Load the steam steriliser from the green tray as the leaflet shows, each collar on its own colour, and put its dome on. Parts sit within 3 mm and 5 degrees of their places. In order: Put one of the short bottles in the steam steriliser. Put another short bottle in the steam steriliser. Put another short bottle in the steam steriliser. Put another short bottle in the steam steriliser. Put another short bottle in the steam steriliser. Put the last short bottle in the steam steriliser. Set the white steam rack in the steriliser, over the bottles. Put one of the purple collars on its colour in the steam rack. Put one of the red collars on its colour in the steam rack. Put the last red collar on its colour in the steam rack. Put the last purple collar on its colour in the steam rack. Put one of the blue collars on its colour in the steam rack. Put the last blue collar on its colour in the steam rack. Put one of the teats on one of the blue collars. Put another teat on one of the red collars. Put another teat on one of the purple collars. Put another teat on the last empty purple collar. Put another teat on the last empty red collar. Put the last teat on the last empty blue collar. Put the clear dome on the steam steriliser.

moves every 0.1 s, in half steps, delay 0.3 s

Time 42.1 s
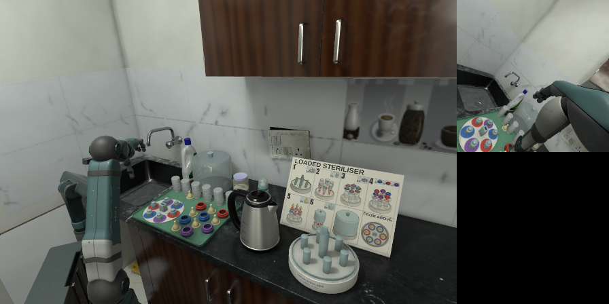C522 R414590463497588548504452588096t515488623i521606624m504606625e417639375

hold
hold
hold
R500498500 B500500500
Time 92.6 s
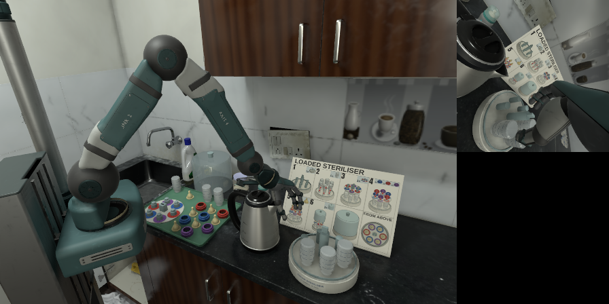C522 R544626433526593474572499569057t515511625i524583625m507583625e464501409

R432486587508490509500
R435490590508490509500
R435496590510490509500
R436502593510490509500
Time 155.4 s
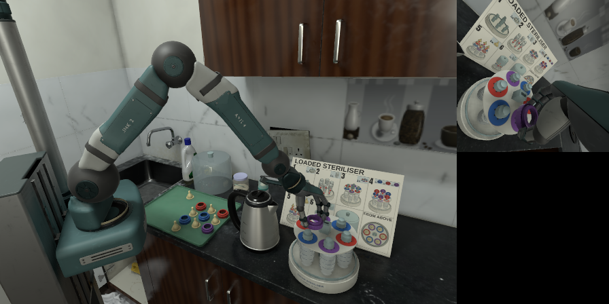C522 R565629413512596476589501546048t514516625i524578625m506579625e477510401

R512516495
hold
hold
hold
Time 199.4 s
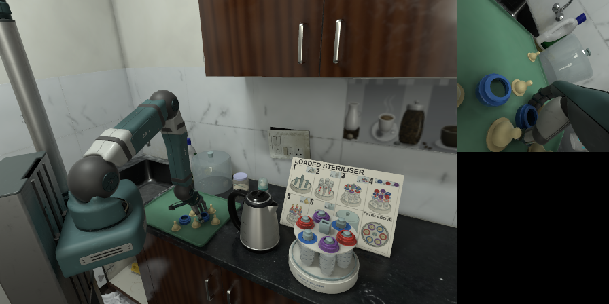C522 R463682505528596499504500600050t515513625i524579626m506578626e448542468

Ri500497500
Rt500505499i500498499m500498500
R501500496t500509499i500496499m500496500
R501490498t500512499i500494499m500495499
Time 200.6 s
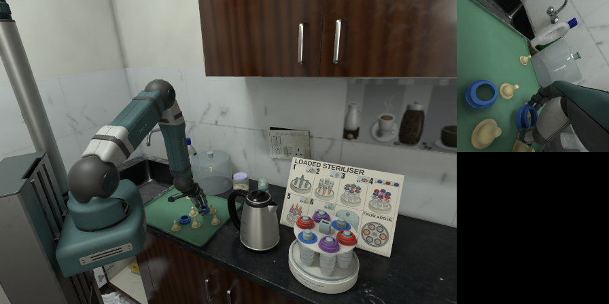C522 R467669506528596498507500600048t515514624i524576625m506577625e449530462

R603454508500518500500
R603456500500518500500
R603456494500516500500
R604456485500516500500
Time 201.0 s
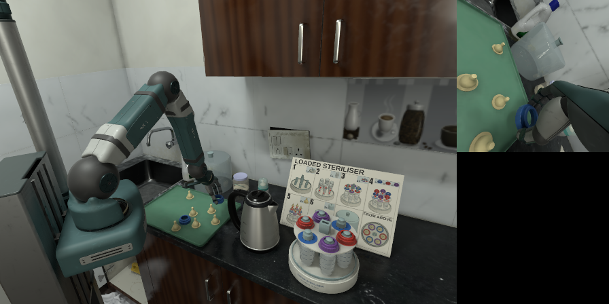C522 R487659511527596495519500598048t515514624i524576625m506577625e455525455

R604456479500518500500
R602458472501518498500
R599458467501518498500
R597460460500518500500
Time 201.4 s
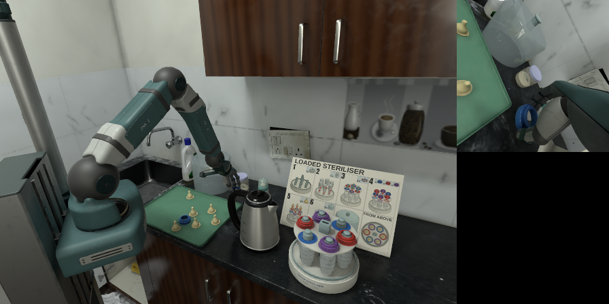C522 R508650509526596491531500595048t515514624i524576625m506577625e462523448

R596462456500518500500
R595464449501518498500
R592464444501518498500
R589468439498518499500
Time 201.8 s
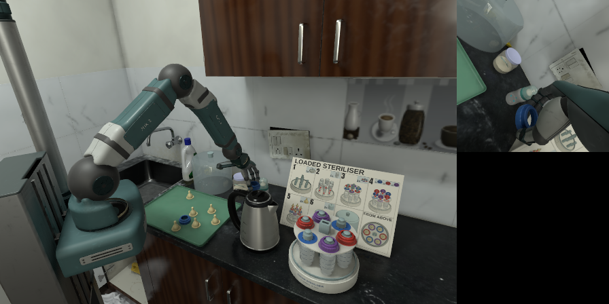C522 R528642502524596488543500590048t515514624i524576625m506577625e468521441

R586470436498518499500
R584474430500518500500
R583476426500518500500
R578480420500518500500
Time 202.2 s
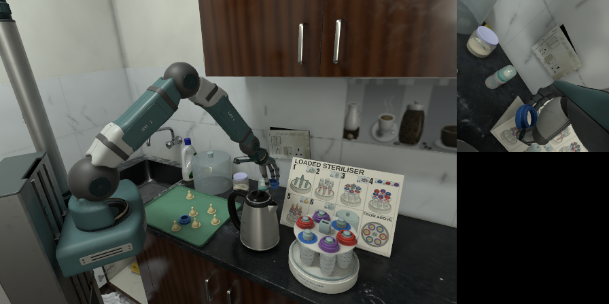C522 R547635490523596485555500584048t515514624i524576625m506577625e473520434

R575482417501518498500
R574486415501518498500
R571490412498518499500
R568496408498518499500
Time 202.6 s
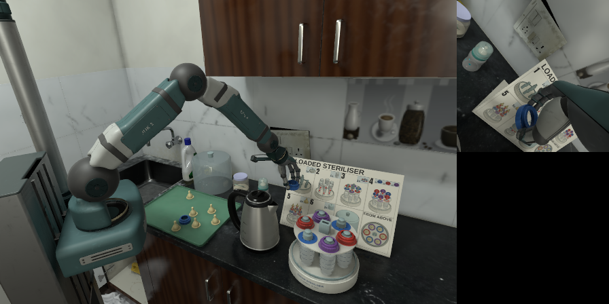C522 R565629473520596482567500575048t515514624i524576625m506577625e479521426

R563500405500518500500
R559508403500518500500
R554514404501516498500
R545522414499514497500
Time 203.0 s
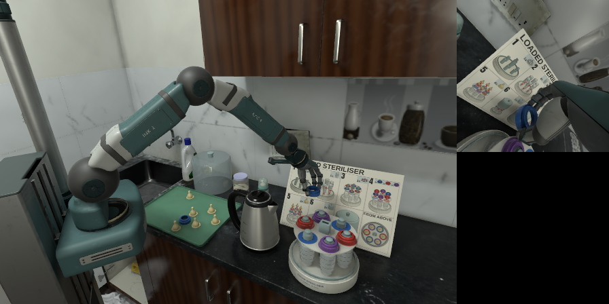C522 R579628455517596479576500565048t515514624i524576625m506577625e484524419

R534522427500512500500
R524524447500510500500
R513520466
R506512483
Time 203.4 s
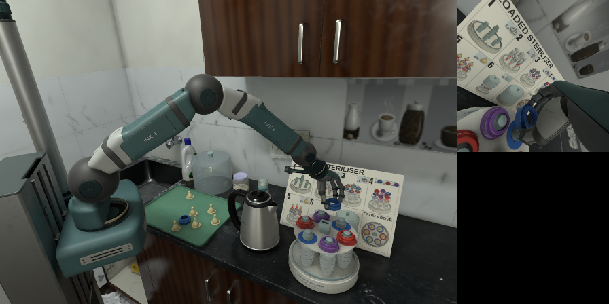C522 R588632439516596477582500558048t515514624i524576625m506577625e489529412

hold
hold
R500500500500500500500
hold
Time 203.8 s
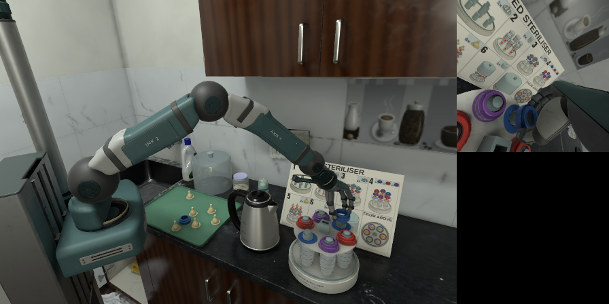C522 R590635433515596477584500555048t515514624i524576625m506577625e491531410

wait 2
R503504503
R506510506
R504522506
R501530503
R500530500
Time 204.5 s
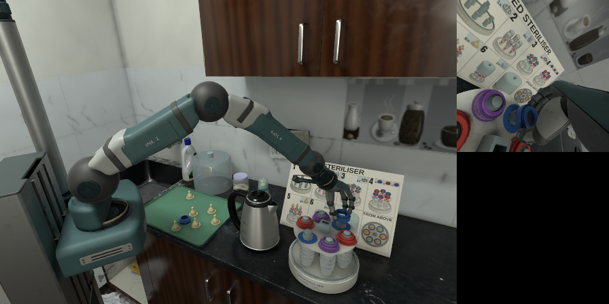C522 R591636433515596477584500555048t515514624i524576625m506577625e492532410

R500528500
R500520500
R500516500
hold
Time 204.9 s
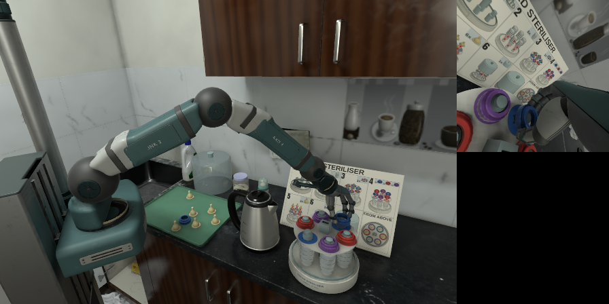C522 R591641433515596477584500555048t515514624i524576625m506577625e493536411

hold
Rm500494498
hold
hold
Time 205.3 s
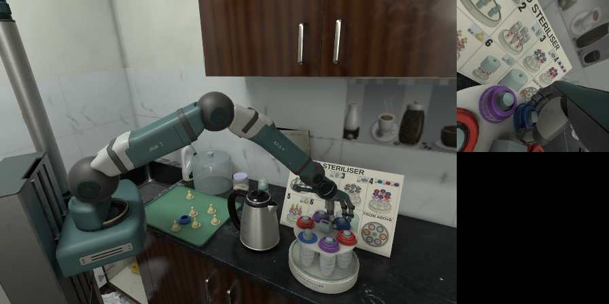C522 R591644433515596477584500555048t515514624i524576625m506577625e494537411

Rt500506500i500497500m500497500
R500498500t499500500i500501500m500500501
Rt500498500i500502500m500502500
Rt500496500i500504500m500504500
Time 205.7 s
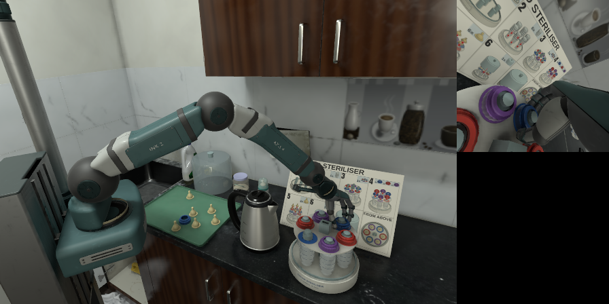C522 R591644433515596477584500555048t516514624i524576625m506576625e494537411

Rt500495500i500507500m500507500
Rt500497500
Rt500499500m500503500
hold
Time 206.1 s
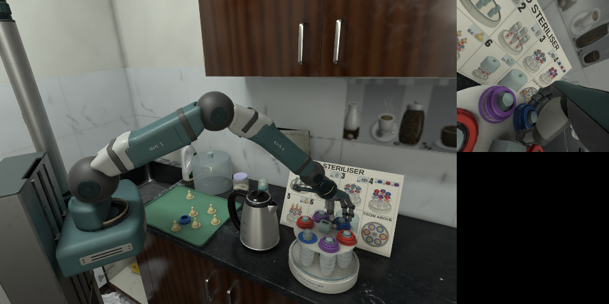C522 R591644433515596477584500555054t515511625i524579625m506580625e494537411

R498488499
R499474502t500498500i500501500m500501500
R496460511500498500500
R493452527500496500500t500499500
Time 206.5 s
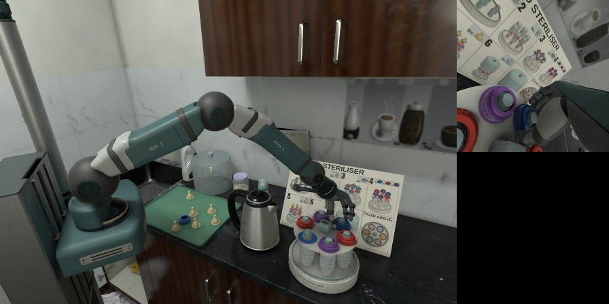C522 R591643433515596477584500555059t515510625i524584625m506584625e494537411

R486458556500490500500
R475472584500486500500
R461486599500484500500
R455492601502484501500
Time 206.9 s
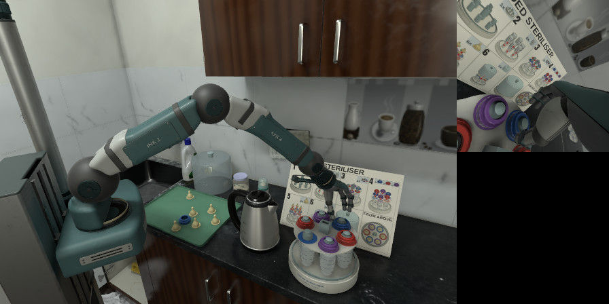C522 R590634439516596477582500558062t515508625i524585625m506585625e491531413

R445498598501484503500
R439502596501486503500
R432506592501486503500
R427506588502486501500
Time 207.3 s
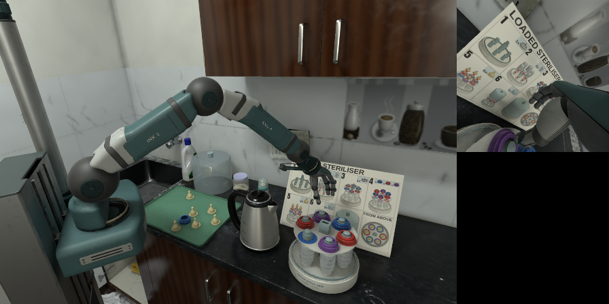C522 R581632460518596480574500567062t515508625i524585625m506585625e486529421

R421510582502486501500
R416514576503486503500
R412518570503486503500
R409520565503486503500
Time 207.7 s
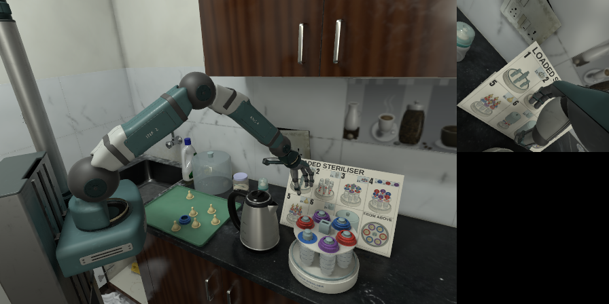C522 R564634480519597484566500575062t515508625i524585625m506585625e481526429

R405520559503486503500
R402522554503488505500
R400524548501486504500
R398526542501486503500
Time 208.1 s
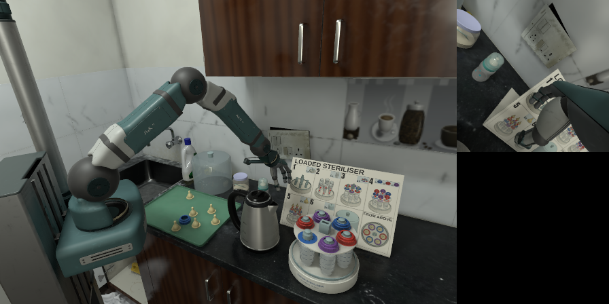C522 R547638491519597487559499581062t515508625i524585625m506585625e474523436

R395526537503486503500
R395526533503488505500
R394526529501486504500
R393528524501486504500
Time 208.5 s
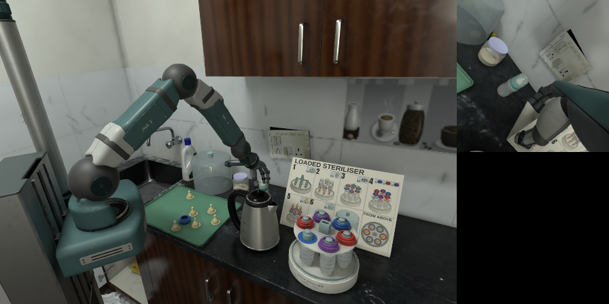C522 R526643500518598490551499586062t515508625i524585625m506585625e467521442

R391528519501486504500
R389528517501486504500
R389528512501484503500
R391528506501484503500
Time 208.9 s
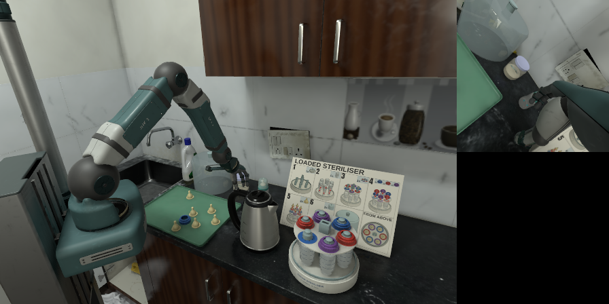C522 R504649505517598492542500591062t515508625i524585625m506585625e460520447

R390528502501484504500
R389530500501484504500
R388530495501482503500
R389528491501482503500
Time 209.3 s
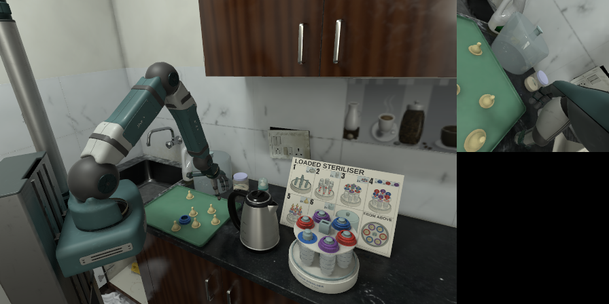C522 R479655506515599495530500595062t515508625i524585625m506585625e452520453

R390528487501480503500
R392530484499480502500
R403534481499480502500
R420534482499484502500
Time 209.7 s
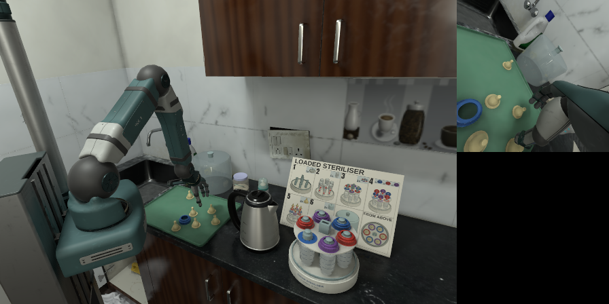C522 R459661504515599498518500598062t515508625i524585625m506585625e443522459

R445530488499490502500
R466526493499494502500
R484518497
hold
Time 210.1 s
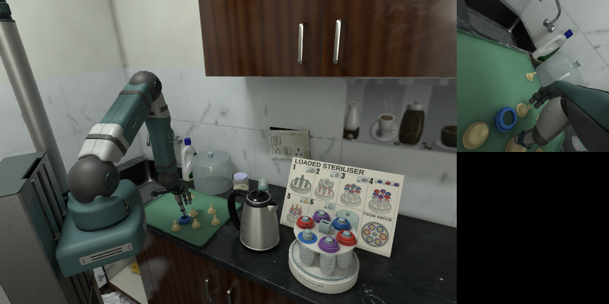C522 R443668501514599499507500600062t515508625i524585625m506585625e436527465

hold
hold
hold
R500512500
R500526500
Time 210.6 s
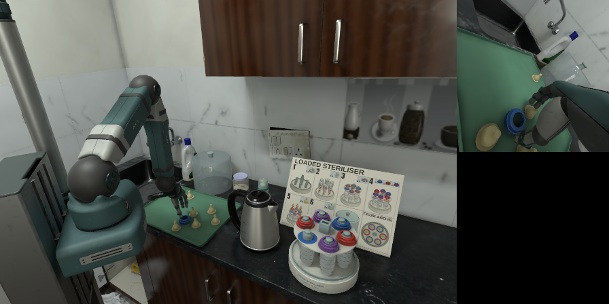C522 R441670501514599499506501600062t515508625i524585625m506585625e435529466

R500540500
R500548500t500504500i500495500m500495500
R500544500
R500534500t500504500i500495500m500495500
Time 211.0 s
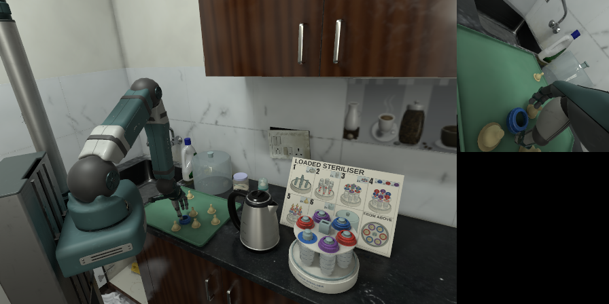C522 R441675501513599499506501600062t515508625i524585625m506585625e435534468

R499518497t500504500i500495500m500495500
R500506500t500504500i500495500m500495500
Rt500504500i500495500m500495500
Rt500499500i500495500m501500500
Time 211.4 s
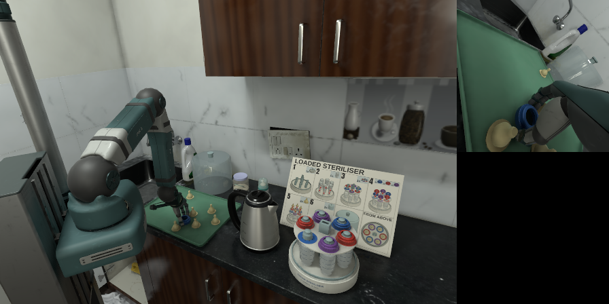C522 R441682501513599499506501600052t515512625i524579625m506579625e436541471

Ri500495500m500501500
Rt500501500i499499500m500499500
Rt500506499i499498499m500496499
Rt500510499i499496499m500494499
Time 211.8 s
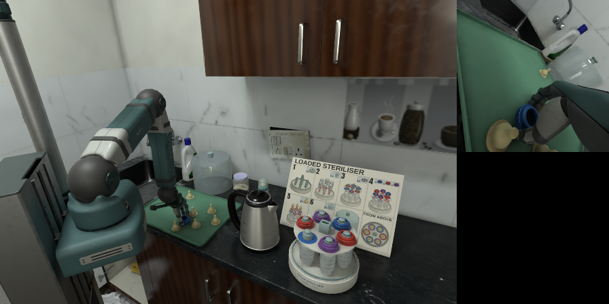C522 R441682501513599499506500600051t515511625i524577626m506578626e436541471

R501500498t500512498i499494499m500494498
R501488498t500511499
R501472498m500493498
R503452499
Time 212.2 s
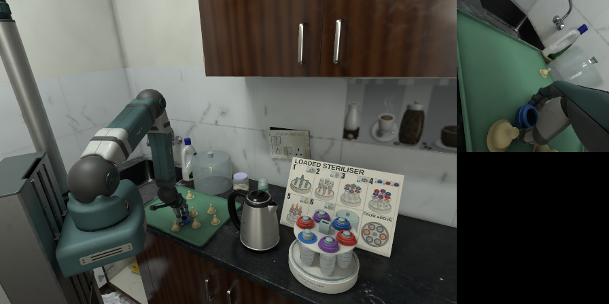C522 R441682501513599499506500600048t515514624i524577625m506577626e436541471

R508440496
R520426490500506500500
R536416480500510500500
R549412472500514500500
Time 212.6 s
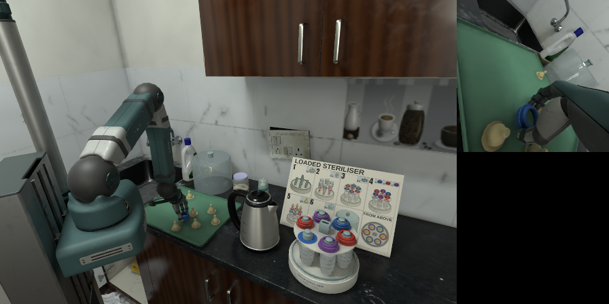C522 R442673500514599499506500600048t515513624i524576625m506576625e436532467

R559412467500518500500
R565416460500520500500
R569420455500520500500
R574424453498522499500
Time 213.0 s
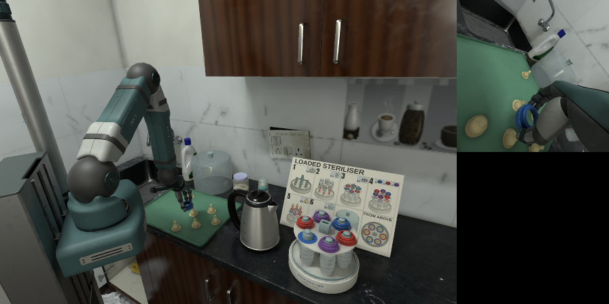C522 R452653494513599498517500598048t515513624i524576625m506576625e439515455

R577430449498524499500
R582436447498526499500
R586440444500526500500
R587446440498528499500
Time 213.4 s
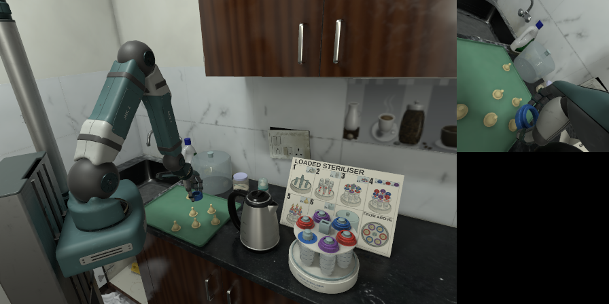C522 R467637484513599496533500594048t515513624i524576625m506576625e441502438

R590452437498528499500
R593458435499530497500
R595464434501530498500
R598470433498530499500
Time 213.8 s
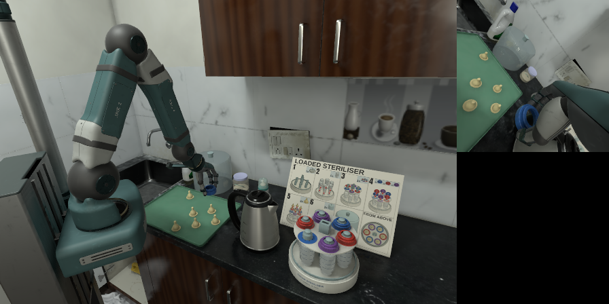C522 R481628474511599493549500587048t515513624i524576625m506576625e442494423

R598476431498528499500
R599484429499528497500
R599490427499528497500
R599496427498528499500
